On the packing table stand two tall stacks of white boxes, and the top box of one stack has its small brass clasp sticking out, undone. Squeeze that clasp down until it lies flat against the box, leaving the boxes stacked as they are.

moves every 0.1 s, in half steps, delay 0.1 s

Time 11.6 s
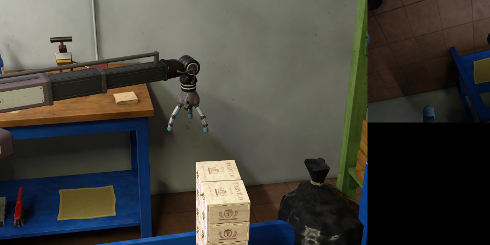C526 R502761790500600500419500558142t500418647i571541647m429541647e479700780

hold
R500496500
R500488500e500488500
R500476500e500476500
R500464500e500464500
R500450500e500454500
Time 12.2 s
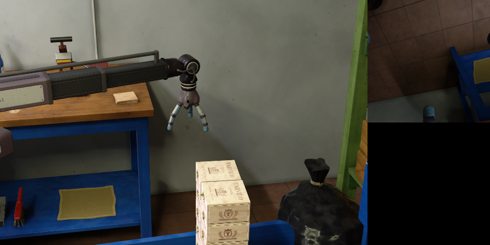C526 R502759790500600500419500558142t500418647i571541647m429541647e479696780

R500440500e500448500
R500432500e500444500
R500432500e500444500
R500434500e500446500
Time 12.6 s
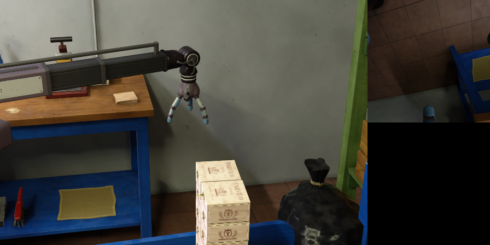C526 R502749790500600500419500558142t500418647i571541647m429541647e479687780

R500432500e500446500
R500432500e500446500
R499434502e500446500
R499432502e500446500
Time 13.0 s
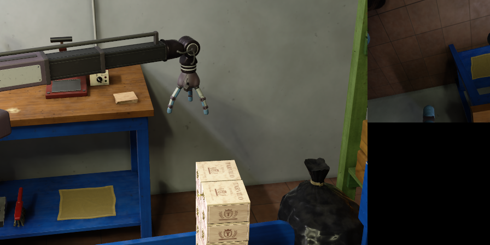C526 R502739790500600500419500558142t500418647i571541647m429541647e479677780

R500432500e500446500
R500432500e500446500
R500430500e500446500
R500432500e500446500
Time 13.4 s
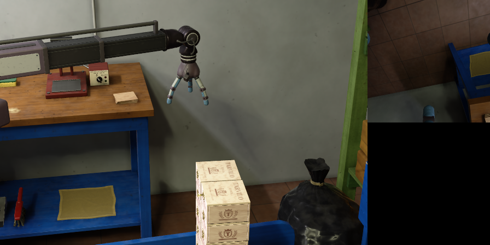C526 R502729790500600500419500558142t500418647i571541647m429541647e479667780

R500432500e500446500
R500432500e500446500
R500434500e500446500
R500438500e500446500
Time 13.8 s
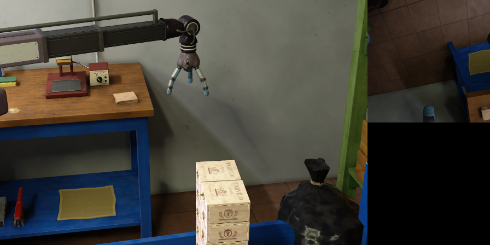C526 R502719790500600500419500558142t500418647i571541647m429541647e479657780

R500448500e500448500
R500462500e500462500
hold
hold
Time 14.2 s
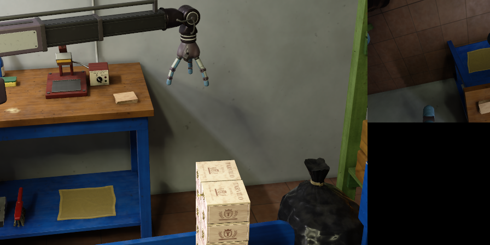C526 R502711790500600500419500558142t500418647i571541647m429541647e479649780

hold
R500500489499502493500t500502500i498499500m502499500
R500498474499502487500i498499501m502499501
R499496456497504475500t500505502i494496503m506496503
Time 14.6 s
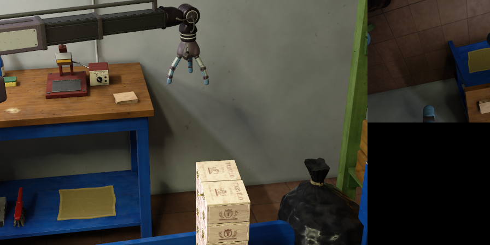C526 R502711789503600500419503559142t500420647i569540647m431540647e477649779

R500492444496506468500t500503500i497498500m503498500
R500488433495508461500t500502501i497498501m503498501
R499482424494508458500t500502501i497498501m503498501
R501476416492508458500t500499499i502502499m498502499
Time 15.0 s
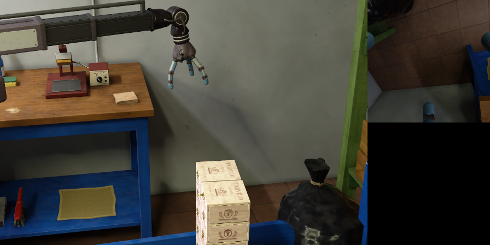C526 R503709779521598497423518561136t500423648i565538648m435538648e469649773

R500470413490510457500t500502500i498499500m502499500
R501464409488512456500t500502500i497498500m503498500
R501460405485512457500t500500499i503501499m497501499
R503456395485512459500i503502498m497502498
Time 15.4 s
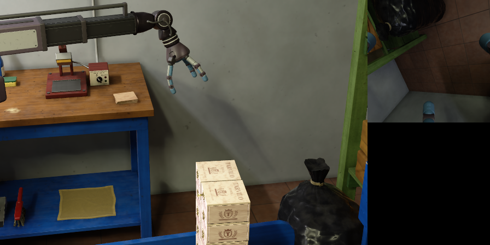C526 R504703761548587488437544564132t500425648i564537648m436537648e451649760

R504454387483514463500t500498499
R505456379483514469500
R506462377484516476500
R508474373486516486500
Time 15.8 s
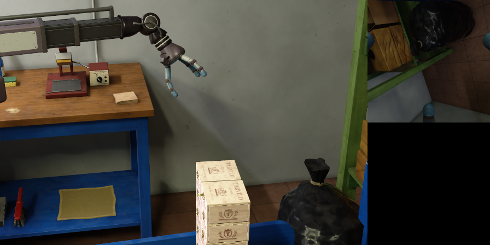C526 R505696743561575477451560563138t500423647i566538647m434538647e444650751

R508484373490518494500
R508492371489518500500
R508496371492518503500
R509498369492518503500
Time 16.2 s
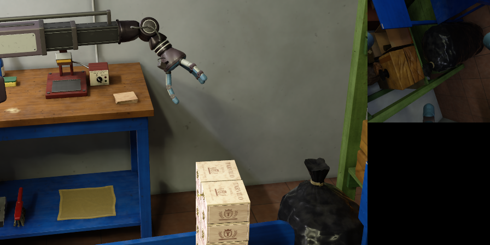C526 R506693717561571464461566564138t500423647i566539647m433539647e444650734

R509500369494518504500
R509500369493518506500
R508500371493518506500
R508498371493518506500
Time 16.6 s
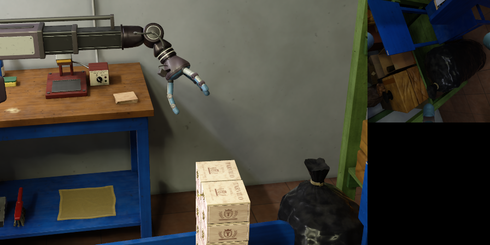C526 R507693694554571455466567565138t500423647i566539647m433539647e449649719

R508500371494518504500
R509500369494516504500
R509500369494516504500
R507498369494518504500
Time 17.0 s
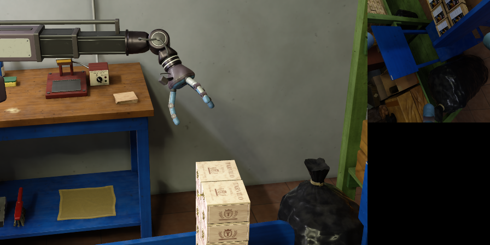C526 R509693673548571449470568567138t500423647i566539647m433539647e453649707

R507498369494518504500
R508492371490518502500
R510486372488516502500
R510478374484516497500
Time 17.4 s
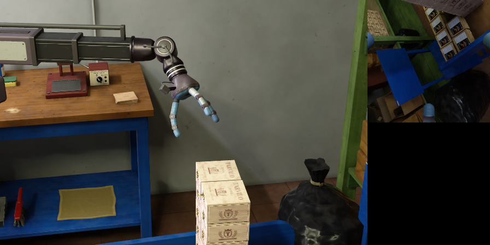C526 R510692647540569440476571566138t500423647i566539647m433539647e460650687

R508472373482516497500
R507466375478516495500
R507464375478518495500
R509464376478518495500
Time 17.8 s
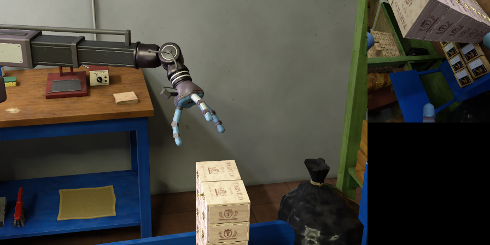C526 R511688627536562430483578560138t500423647i566539647m433539647e464650677

R510468374480518496500
R510472374483516499500
R510480374487516501500
R508486371492516503500
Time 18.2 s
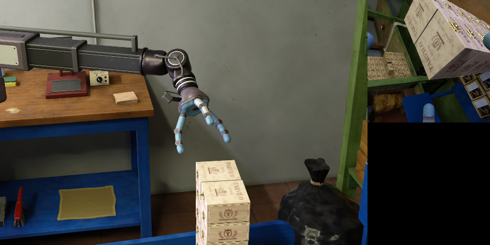C526 R512682602528552419491585552138t500423647i566539647m433539647e471650658

R508494371497516503500
R508498378498516504500
R508498388498514504500
R507498405498512504500
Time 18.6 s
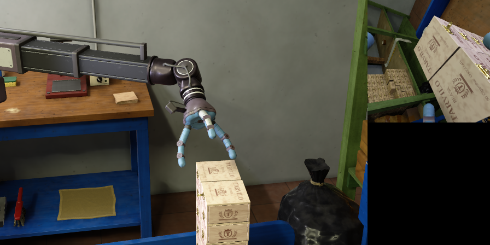C526 R513681580519551416494586551138t500423647i566539647m433539647e479650640

R505498420499510502500
R503498436499508502500
R502498453500506500500
R503498473
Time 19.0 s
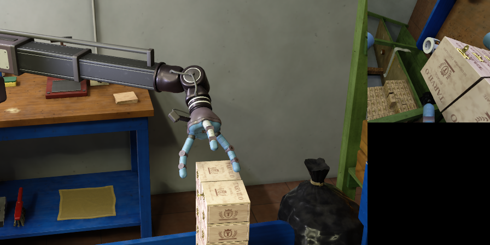C526 R514681568514551415495586551138t500423647i566539647m433539647e482650631

hold
hold
hold
R509500493
R521502485502502501500
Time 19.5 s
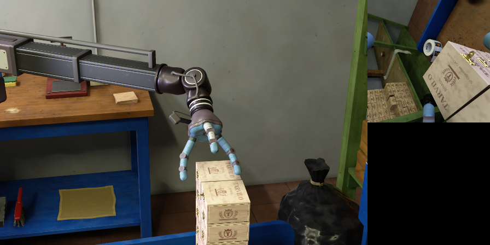C526 R514681565513551415496586551138t500423647i566539647m433539647e483650628

R532508476504502502500
R535514473508502501500
R532522476511500505500
R526526480517500507500
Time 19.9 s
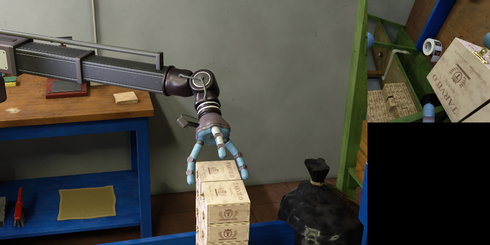C526 R520683561512554417496584554138t500423647i566539647m433539647e490650623

R520532484518500510500
R514534486520500510500
R509536489521500513500
R504532491521500511500
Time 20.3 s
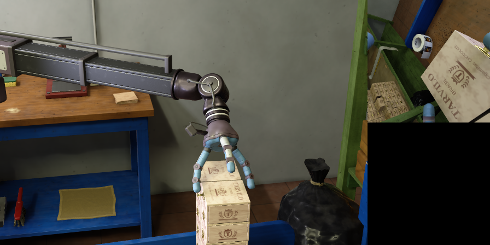C526 R523689559508564424490577563138t500423647i566539647m433539647e495650617

R503530493521500511500
R502526494518500510500t500504500i497499500m503498500
R502524494516502509500t500506500i496497500m504497500
R502520496513502505500i496498500m504497500
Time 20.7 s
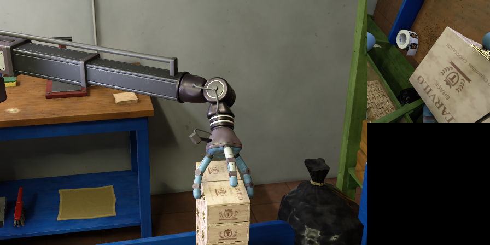C526 R523694558504572431486569571133t500425647i565537647m435537647e498649612

R501516498512502503500t500503500i496498500m504498500
R500512500508500501500i500501500m504498500
R499510502508500501500t500502500m500501500
R499508502t500502500
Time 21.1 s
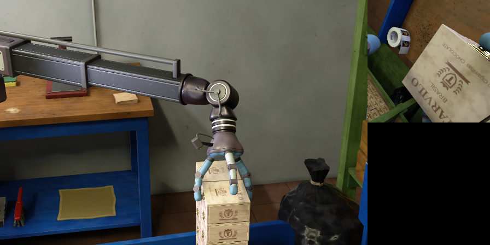C526 R523696558502577436485564576127t500430647i564536646m439534646e500649609

R499506502504500502500i498500500m502500500
R499504502502500501500t500502501i491496502m509496502
Rt500509501i483491503m517491502
R500502500t500515502i475487503m525487502
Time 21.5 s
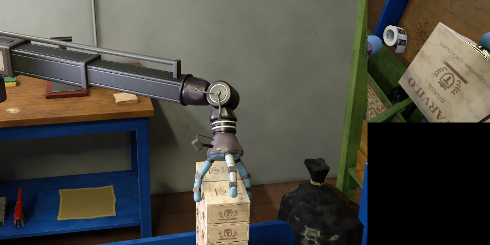C526 R523698558502579438485561577121t500434648i563534647m439533647e500649608

R501500498t500514501i474487502m526487501
hold
Rt500502500i477494502m523494501
R501498498t500497500i480497502m520497501
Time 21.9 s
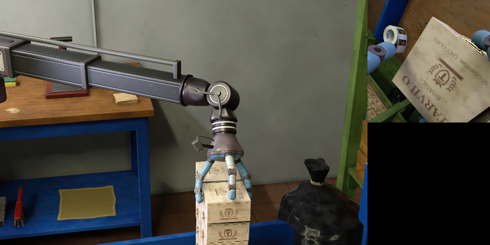C526 R523698558502578438485562577106t500448649i561527648m441525648e500650608

Rt500485498i497506499m500508499
Ri497507499m500509499
Ri496507498m501509498
Ri495504499m504505499
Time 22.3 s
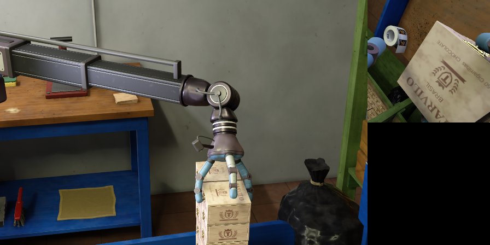C526 R523698557502578438485562577122t500434647i561534646m438534646e500650608

Ri495502500m505504500
Ri494500501
Rt500496500i498501501m502503501
Rt500490500i503504501m497506501
Ri505505502m495506502
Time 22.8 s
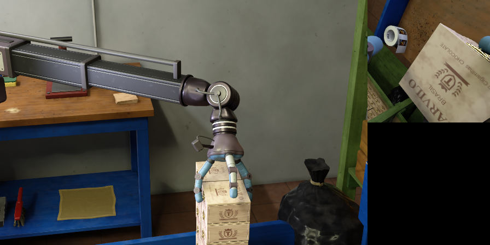C526 R523698557502578438485562577127t500430647i561537645m438538645e500650607

Ri505504501m495504501
Ri503499501m498498501
Ri501497500m500496500
R499494502496500498500
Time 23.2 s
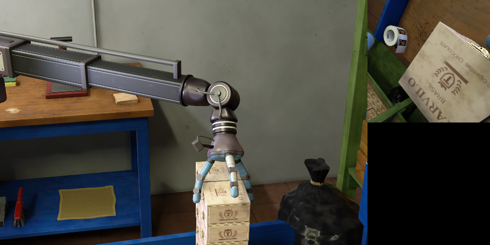C526 R523698557502578438485562577140t500423647i567540647m433541647e500650608

R498484506490500498500
R498470510479500493500
R495456511470498488500
R494446515464498483500
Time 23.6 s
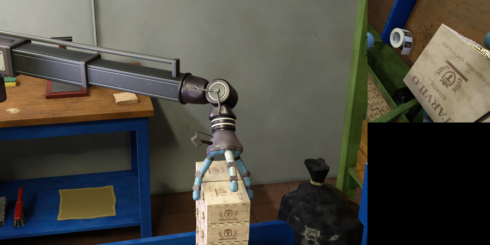C526 R523693558504571430487570571139t500423647i567539647m433539647e498649613

R489438517461498479500
R478436521463500480500t500495500i504502500m496502500
R462442529467500486500
R444454540473500491500
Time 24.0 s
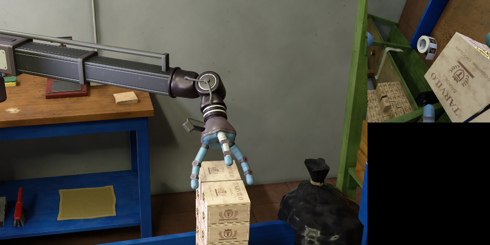C526 R520682561512554416496584553142t500419647i570541647m429541646e490649623

R424466551480500496500
R413476552486500498500
R408486553
R418494546
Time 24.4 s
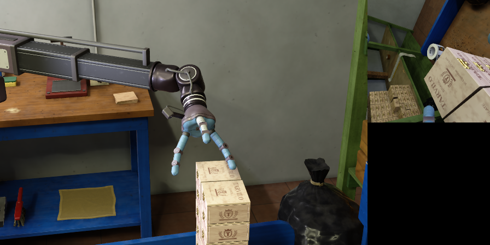C526 R508677569513545412497589545142t500418647i571541647m429541647e479649632

R435498536
R458500523
R478500512
hold
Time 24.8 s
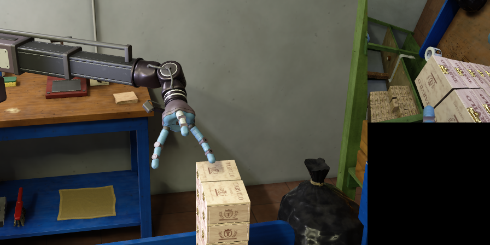C526 R497677575513545411497589545142t500418647i571541647m429541647e467649639

hold
hold
hold
hold
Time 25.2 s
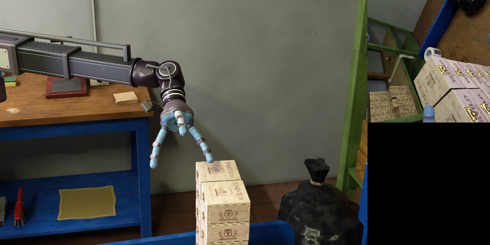C526 R496677575513545411497589545142t500418647i571541647m429541647e466649640

hold
hold
hold
hold
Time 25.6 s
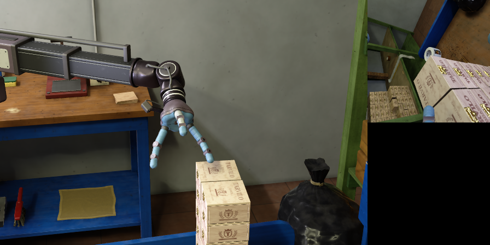C526 R496677575513545411497589545142t500418647i571541647m429541647e466649640

done
